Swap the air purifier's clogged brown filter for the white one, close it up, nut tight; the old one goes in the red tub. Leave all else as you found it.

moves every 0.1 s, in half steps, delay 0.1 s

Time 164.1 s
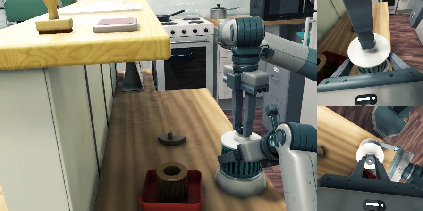C520 R552595451500600499531500405034e565542534 L551617454476558577595500530106e571633339

R504498498500644500500
R504498498500644500500e520456497
R504498498500644500500
R504498498500644500500
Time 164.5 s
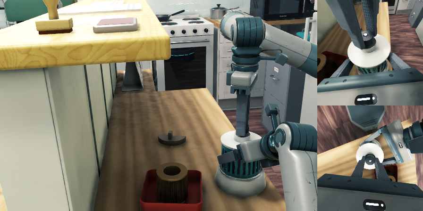C520 R552596451500600500450500414035e568535534 L551617454476559577595500530106e571633339

R504498498500642500500e522454493
R504498498500642500500
R502498498500642500500
R502498496500644500500e525452487
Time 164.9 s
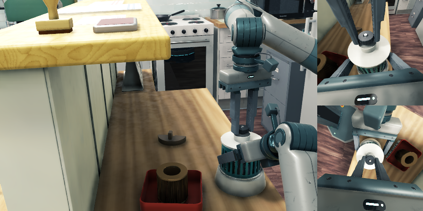C520 R552596451500600500402500479035e572526533 L551617454476559577595500530106e571633339

R502498496500644500500
R502498496500644500500e529448483
R502498496500644500500
R502498498500644500500e531446479
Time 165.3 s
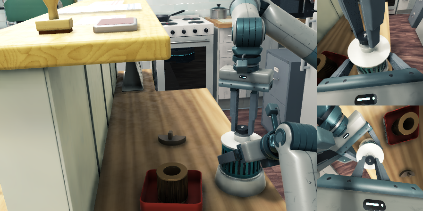C520 R552596451500600500419500559035e577518531 L551617454476559577595500530106e571634339

R502498498500644500500
R502498498500644500500
R502498498500644500500e537446468
R500498498500642500500
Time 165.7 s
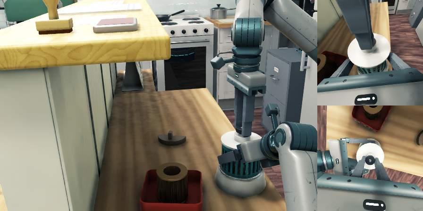C520 R553596451500600501490499599035e583509528 L551617454476559577595500530106e571633339

R500498498500642500500
R500498498500642502500e544444454
R502498498500644502500
R502498500500644502500
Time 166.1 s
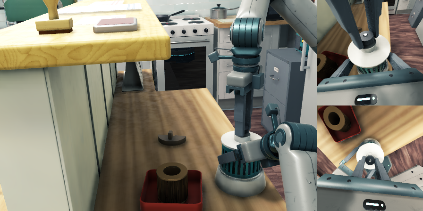C520 R552596451501600500567499574035e590499521 L551617454476559577595500530106e571633339

R502498500500640502500
R502498500500606502500
R502498500500560500500
hold
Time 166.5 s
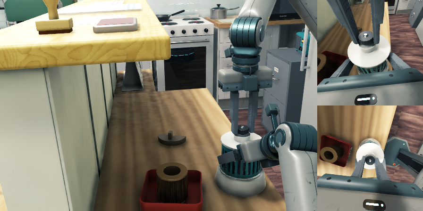C520 R552596451501600499600499504035e598491513 L551617454476558577595500530106e570633339

hold
hold
R502498500500454500510e467530532
R502498500500408500500e447552555
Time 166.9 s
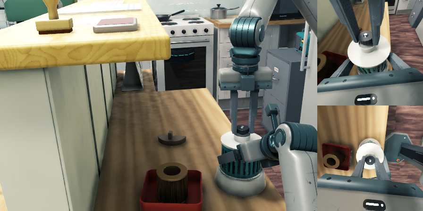C520 R552596451501600500600499495035e599490511 L551617454476559577595500530106e570633339

R502498502500370500500
R500500504500360502500
R502498502500358502500
R502498500500358502500
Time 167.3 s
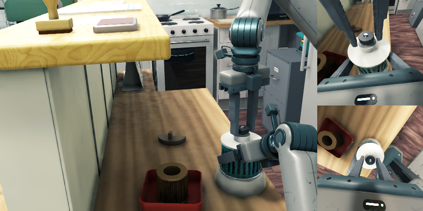C520 R552596451500600500579500562045e589501523 L551617454476559577595500530106e571633339

R502498498500358500500
R502500500500358500500e455562530
R502500500500356500500
R502498500500356500500
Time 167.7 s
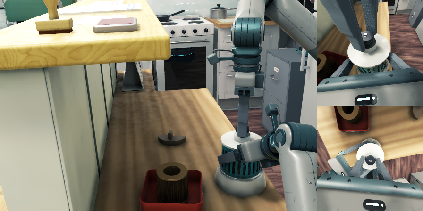C520 R552596451500600500507500600045e581511529 L551617454476559577595500530106e571633339

R504498500500356500500e463558518
R502498500500358500500
R502500500500358500500
R502500500500358500500e468554510
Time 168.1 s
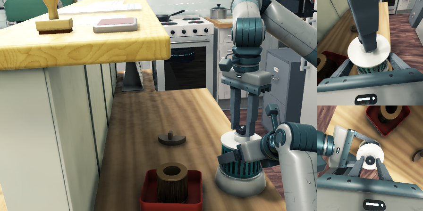C520 R552596451500600500438500579045e577518531 L551617454476559577595500530106e571633339

R502500500500356500500
R502498500500358500500
R504498500500360500500e472550503
R502498500500366500500e480536501
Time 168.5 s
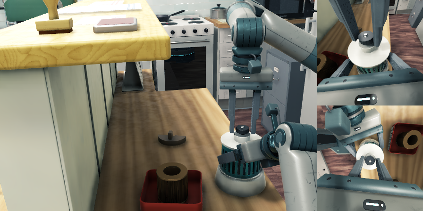C520 R552596451500600500400500497045e571529534 L551617454476559577595500530106e570633339

R502498500502364500500e484528499
R502500500502362500500
R502498500500358500500e480540497
R502500500500358500500
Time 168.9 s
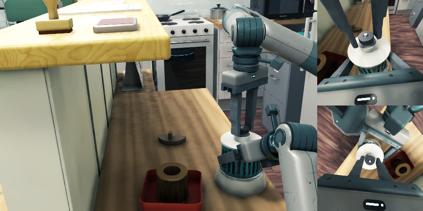C520 R552596451500600500425500433045e569532534 L551617454476559577595500530106e571633339

R502498500500358500500
R504500500500356500500e478546495
R504498498500356500500
R504498500500356500500
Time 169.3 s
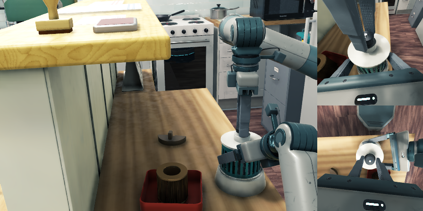C520 R552596451500600499499499400045e566540534 L551617454476559577595500530106e571633339

R502498500500358500500e482542491
R502500500500362500500
R502500500500394502500
R502498500502440502484
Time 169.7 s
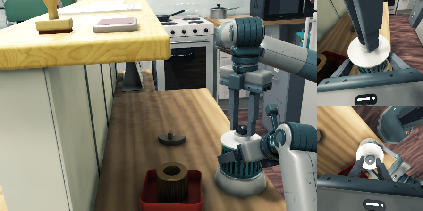C520 R552596451501600499579499439045e562548533 L551617454476558577595500530106e571633339

R502498500502514502500
R502498500500578500500e508478502
R502498500500620500500
R502498500500638500500
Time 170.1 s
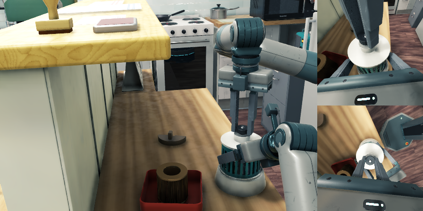C520 R552596451500600500579500439033e562548533 L551617454476559577595500530106e571633339

R502498500500642500495e518458507
R502498498500644500500
R504498498500644500500
R504498498500644500500e518458499
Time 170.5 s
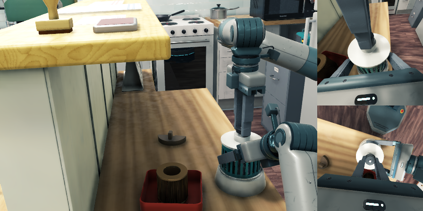C520 R552596451500600500500500400032e566539534 L551617454476559577595500530106e571633339

R504498498500644500500
R504498498500644500500e522452497
R504498498500642500500
R502498498500642500500
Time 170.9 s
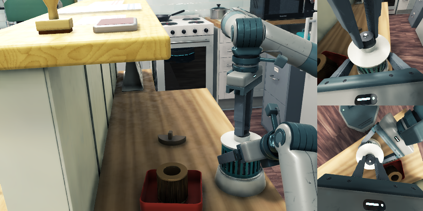C520 R552596451500600500433500426032e569533534 L551617454476559577595500530106e571633339

R502498498500642500500e522456491
R502498498500644500500
R502498498500644500500e525450489
R502498498500644500500
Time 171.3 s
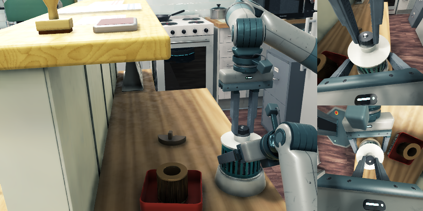C520 R552596451499600500401499510032e574523533 L551617454476559577595500530106e571634339

R502498498500644500500e527450485
R502498498498644500500
R502498498498644500500e531448481
R502498498498644500500
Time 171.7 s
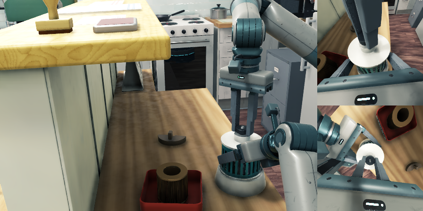C520 R552596451500600501441499581032e579514530 L551617454476559577595500530106e571633339

R502498498498644500500
R502498498500642500500e535448470
R502498498500642500500
R502498498500642502500
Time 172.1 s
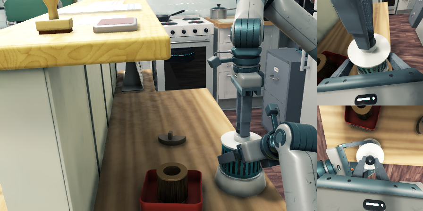C520 R552596451501600500521499598032e585505525 L551617454476559577595500530106e571633339

R502498498500644502500
R502498498500644502500e546442450
R502498500500644502500
R502498500500640502500
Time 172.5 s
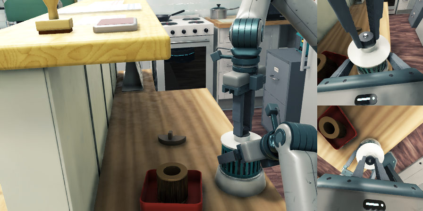C520 R552596451501600500581499559032e591498520 L551617454476559577595500530106e571633339

R502498500502606502500
R502498500502560502500
hold
hold
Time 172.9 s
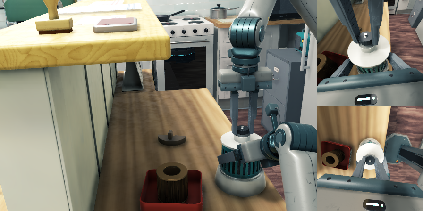C520 R552596451501600500600499495032e598490512 L551617454476558577595500530106e571633339

hold
R502498500500454502512
R502498500500408502500e448552553
R502498500500370502500
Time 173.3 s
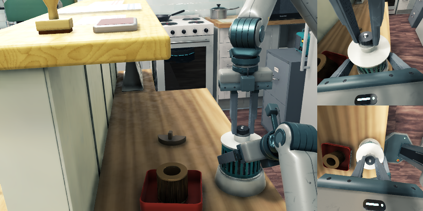C520 R552596451501600500600499499045e597491513 L551617454476559577595500530106e571633339

R500500502500360500500
R500498502500358500500
R502498500500358500500
R502498500500358500500
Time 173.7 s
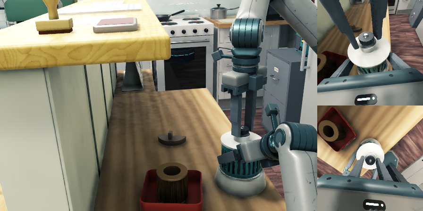C520 R552596451501600500572500570044e588502523 L551617454476559577595500530106e571633339

R502498500500356500500
R502498502500356500500e461558526
R502498500500356500500
R502500500500358500500
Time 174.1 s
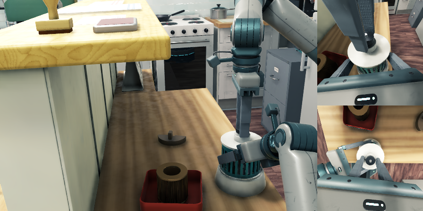C520 R552596451500600500496500600044e580512529 L551617454476558577595500530106e571633339

R502500500500358500500e467556516
R502500500500358500500
R502498500500356500500
R504498500500356500500e472552509
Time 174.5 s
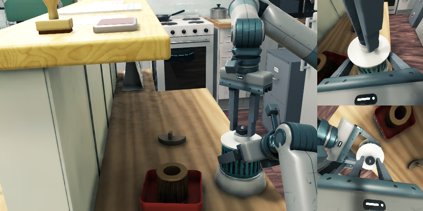C520 R552596451500600501424499564044e575521532 L551617454476559577595500530106e571633339

R502500500500358500500
R504500500500362500500
R502500500500366500500e482536503
R502498500500364498500
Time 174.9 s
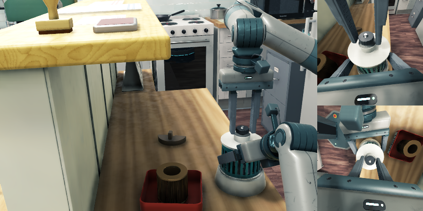C520 R552596451499600500401499487044e571529534 L551617454476559577595500530106e571633339

R502498500500362500500e484530499
R502498500500358500500
R502498500500358500500
R504498500500356500500e478546495
